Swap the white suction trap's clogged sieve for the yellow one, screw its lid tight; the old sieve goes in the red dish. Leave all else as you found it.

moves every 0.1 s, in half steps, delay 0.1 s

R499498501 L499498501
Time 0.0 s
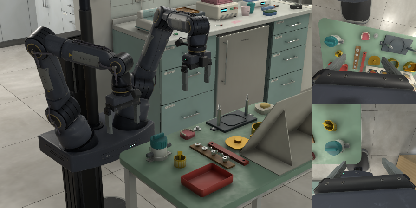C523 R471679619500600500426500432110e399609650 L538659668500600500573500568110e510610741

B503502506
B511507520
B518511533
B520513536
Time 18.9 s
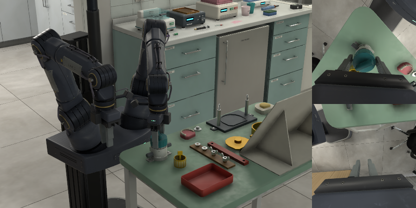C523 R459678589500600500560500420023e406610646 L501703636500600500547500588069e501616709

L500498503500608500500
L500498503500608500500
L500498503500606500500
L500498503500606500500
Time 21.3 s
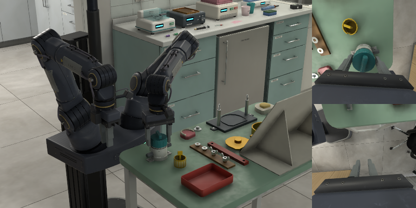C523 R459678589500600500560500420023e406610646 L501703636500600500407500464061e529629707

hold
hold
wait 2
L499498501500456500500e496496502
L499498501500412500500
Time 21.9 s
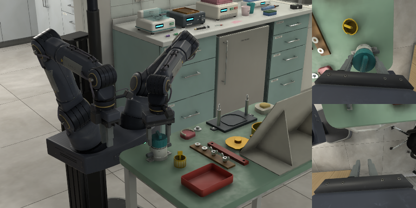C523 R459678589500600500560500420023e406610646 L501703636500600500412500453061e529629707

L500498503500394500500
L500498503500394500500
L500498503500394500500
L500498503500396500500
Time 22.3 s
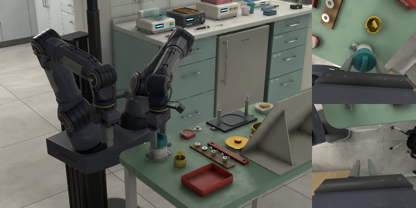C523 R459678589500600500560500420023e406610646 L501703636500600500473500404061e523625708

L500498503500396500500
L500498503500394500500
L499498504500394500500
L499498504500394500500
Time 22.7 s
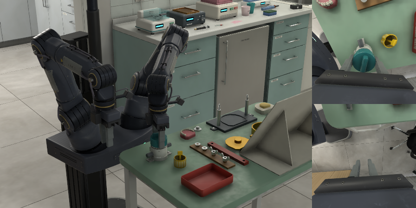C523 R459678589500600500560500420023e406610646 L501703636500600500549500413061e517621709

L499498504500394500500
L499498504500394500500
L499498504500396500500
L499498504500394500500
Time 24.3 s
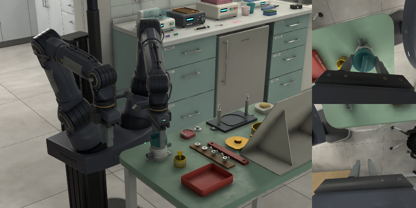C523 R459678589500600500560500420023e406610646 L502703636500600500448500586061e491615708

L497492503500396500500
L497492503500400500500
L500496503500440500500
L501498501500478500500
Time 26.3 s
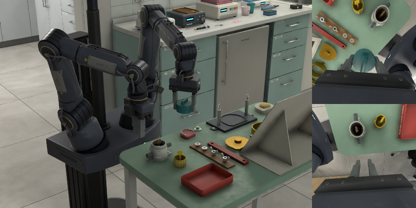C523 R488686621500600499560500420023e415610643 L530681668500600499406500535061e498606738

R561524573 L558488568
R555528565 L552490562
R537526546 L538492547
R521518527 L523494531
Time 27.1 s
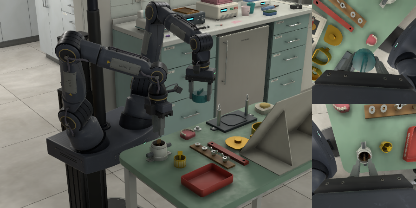C523 R501693636500600500560500420023e427611641 L543679683500600500406500535061e502605748

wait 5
R497498500 L497498500
hold
R497500500
hold
hold
hold
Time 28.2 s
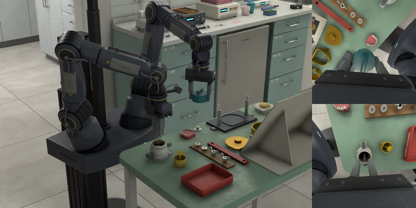C523 R501693636500600500560500420023e426611641 L543679682500600500406500535061e502605747

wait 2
R499510499
R499524499
R499534499
R500536500
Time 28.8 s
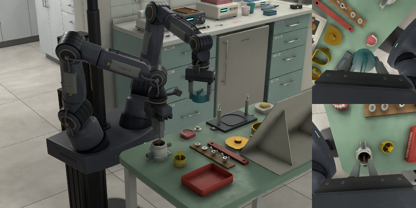C523 R501698636500600500560500420023e428612640 L543679682500600500406500535061e502605747

R499528501
R497516500
hold
R499500501
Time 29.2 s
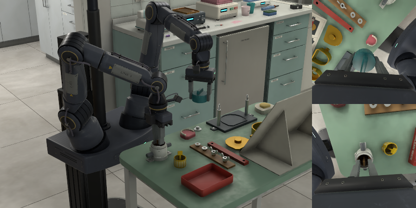C523 R501702635500600500560500420023e429612639 L543679682500600500406500535061e502605747

R499498501500498500477
hold
hold
hold
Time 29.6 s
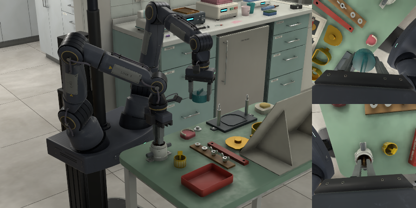C523 R501702635500600500561500420005e429612639 L543679682500600500406500535061e502605747

R499500501
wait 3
R499490501
R499478501
R499460501
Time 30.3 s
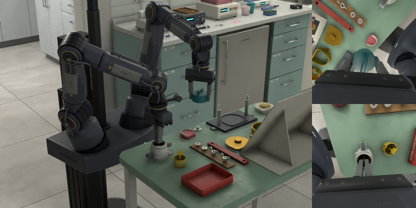C523 R501700635500600500561500420005e429612640 L543679682500600500406500535061e502605747

R500450500
R500444500
R504444496500502500500
R520456478500506500500
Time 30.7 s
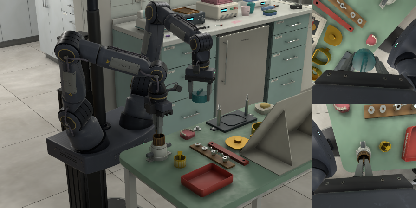C523 R502689635500600500560500420005e426611641 L543679682500600500406500535061e502605747

R539470460500508500500
R554490443501510501500 L499500501
R559502434500512500500
R561508431499512499500
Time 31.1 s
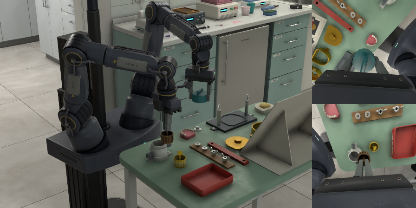C523 R512685623500600501554501416005e436615637 L543679682500600500406500535061e502605748

R561510431499512499500
R563510433499512499500
R561510431499512499500
R559516434499512499500
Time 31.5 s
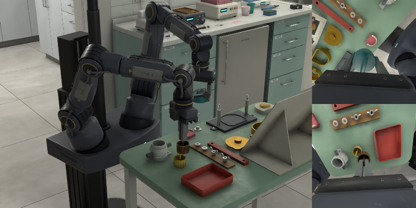C523 R526688608500600500546500411005e451623631 L543679682500600500406500535061e502605748

R556520437499512499500
R551524443500512500500
R543524452500510500500
R532520467499506499500
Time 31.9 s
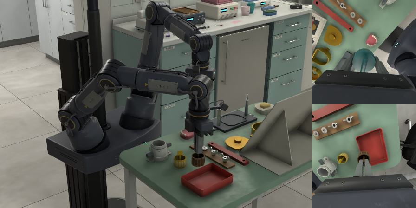C523 R537693595499600501538501408005e466636627 L543679682500600500406500535061e502605748

R520512480499504499500
R508504491
R500500497
hold
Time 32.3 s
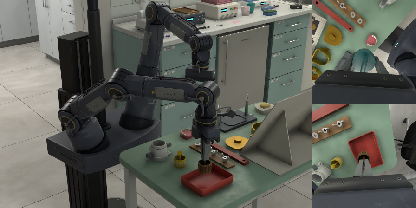C523 R540695592500600500537500407005e470641627 L543679682500600500406500535061e502605748

hold
R499510501
R499522501
R499532501
R499534501499500499500
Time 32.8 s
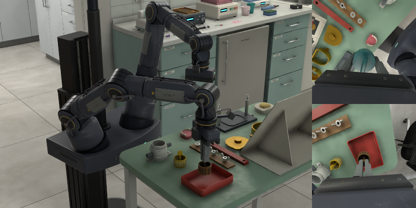C523 R540698592500600500537500407005e469641626 L543679682500600500406500535061e502605748

R499530501
R497522500
R499514501
R499508501
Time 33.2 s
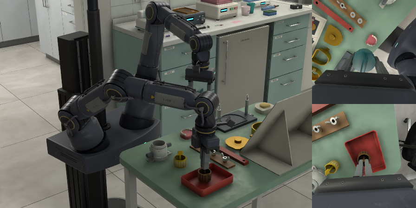C523 R540704592500600500537500407005e469641625 L543679682500600500406500535061e502605748

R497504503
R499500501500500500518
hold
R499500501
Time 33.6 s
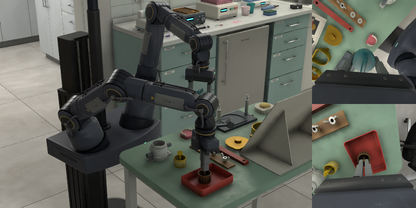C523 R540705592500600500537500407005e469641625 L543679682500600500406500535061e502605748

hold
hold
hold
hold
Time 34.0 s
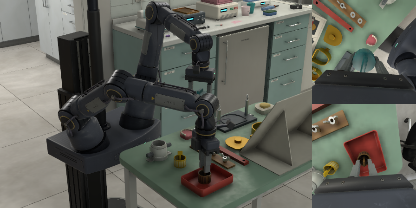C523 R540705592500600500537500407023e469641625 L543679682500600500406500535061e502605748

hold
R497488500
R496474502
R495456506500502500500
R491446516500504500500
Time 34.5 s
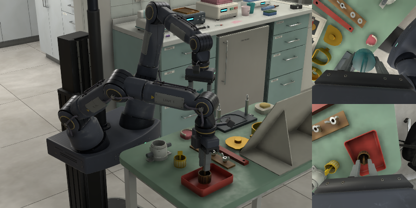C523 R540701592500600500537500407023e468640626 L543679682500600500406500535061e502605748

R471460541500510500500
R450480565500518500500
R442494577500520500500
R441500578500520500500
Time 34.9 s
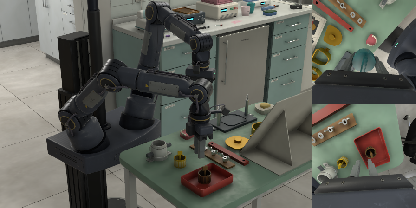C523 R532695602500600499527499404023e457627631 L543679682500600500406500535061e502605748

R445502574500520500500
R454500563501518501500
R467500546501512501500
R477500528501508501500
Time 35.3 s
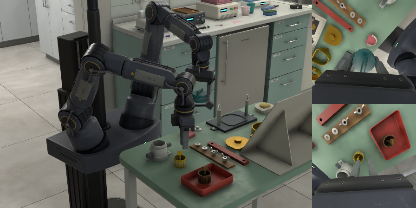C523 R522695617500600499514499401023e447619636 L543679682500600500406500535061e502605748

R488500513
R495500506
R497498503
hold
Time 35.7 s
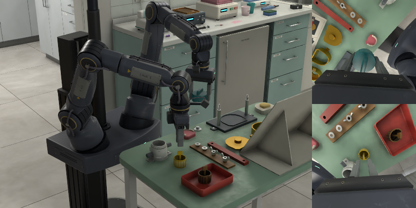C523 R520695620500600500511500401023e446618637 L543679682500600500406500535061e502605748

hold
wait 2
R499508501
R501518501499498499500
R501530501
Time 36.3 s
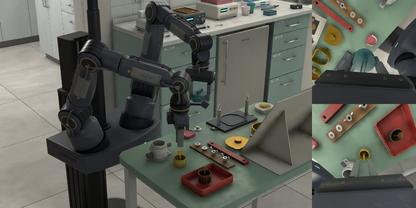C523 R520697620500600500512500401023e446618636 L543679682500600500406500535061e502605748

R500538503500498500500
R499534501
R499528501
R499516501
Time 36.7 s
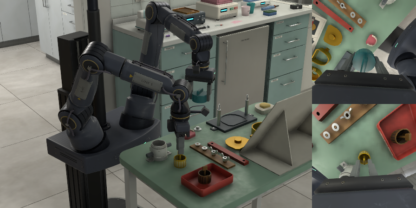C523 R520705620500600500513500401023e448619635 L543679682500600500406500535061e502605748

R497510500
hold
hold
R499498501501500499477
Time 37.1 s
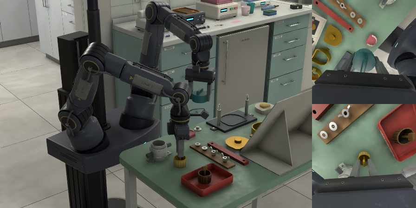C523 R520706620500600500513500401023e449620635 L543679682500600500406500535061e502605748

hold
hold
hold
hold
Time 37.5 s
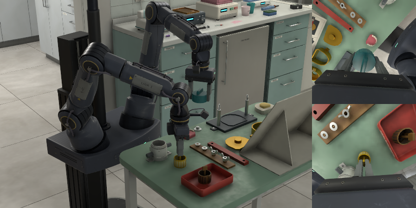C523 R520706620501600500513500401005e448620635 L543679682500600500406500535061e502605748

hold
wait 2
R497482503499510499500
R496462504499520499500
R492438506500534500500
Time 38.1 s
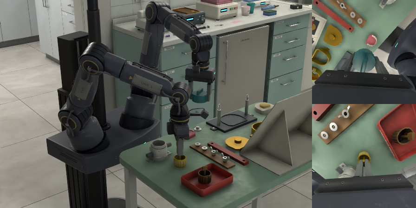C523 R520704620501600500508500400005e447618636 L543679682500600500406500535061e502605748

R489424509501548501500
R484428512500570500500
R477446517500588500500
R473468521501596501500
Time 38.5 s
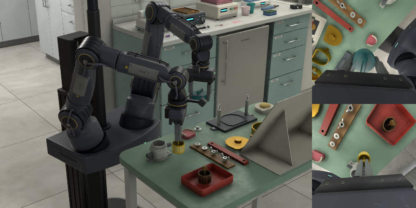C523 R518689622501600499465500406005e442614642 L543679682500600500406500535061e502605748

R472484523501600501500
R470494524500600500500
R469498523501602499500
R469498523501602499500
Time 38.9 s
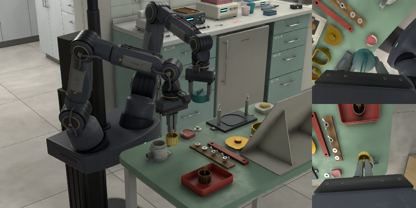C523 R512686627500600499415500447005e438611646 L543679682500600500406500535061e502605748

R472498523500600500500
R472500523500602500500
R473504521501600501500
R474508520503596500500
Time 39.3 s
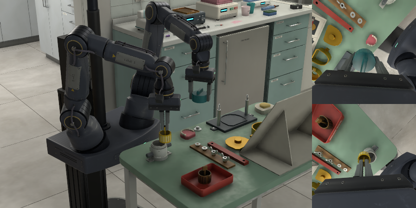C523 R505687632501600499405501530005e432608652 L543679682500600500406500535061e502605748

R477510517500584500500
R484508512500562500500
R491506508500540500500
R495504503500520500500
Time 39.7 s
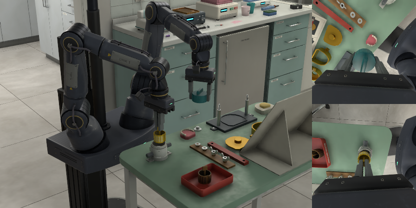C523 R502689635500600500435500576005e429607654 L543679682500600500406500535061e502605748

R496500502500508500500
R499498501500504500500
hold
R499500501
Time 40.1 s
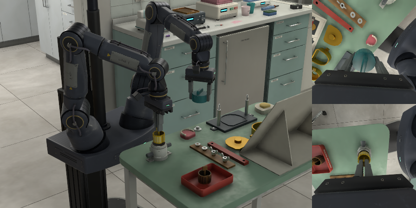C523 R501689635500600500440500580005e429607654 L543679682500600500406500535061e502605748

hold
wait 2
R499500501
R499504501
R497508500
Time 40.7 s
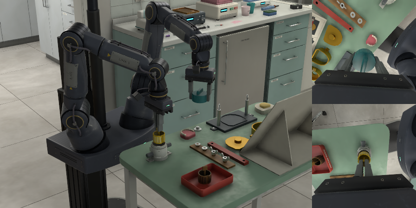C523 R501690636500600500440500580005e429607654 L543679682500600500406500535061e502605748

R497512500
R499512501
R499510501
R499510501
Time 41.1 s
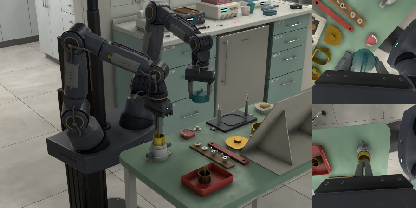C523 R501692635500600500440500580005e430607654 L543679682500600500406500535061e502605748

R499510501
R499510501
R499510501
R499510501
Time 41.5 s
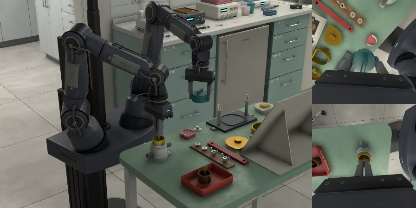C523 R501695636500600500440500580005e431607654 L543679682500600500406500535061e502605748

R499510501
R499510501
R499510501
R499510501
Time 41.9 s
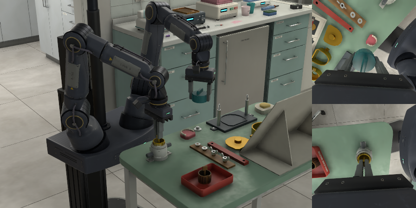C523 R501698635500600500440500580005e432607654 L543679682500600500406500535061e502605748

R499510501
R499510501
R499510501
R499510501
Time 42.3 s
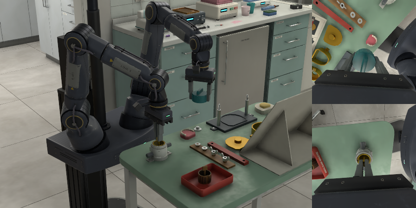C523 R501700636500600500440500580005e433608654 L543679682500600500406500535061e502605748

R499510501
R499510501
R499510501
R499508501
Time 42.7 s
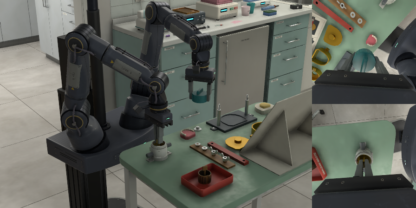C523 R501702636500600500440500580005e434608654 L543679682500600500406500535061e502605748

hold
hold
R497502500
R497500500500500497518
R497498500
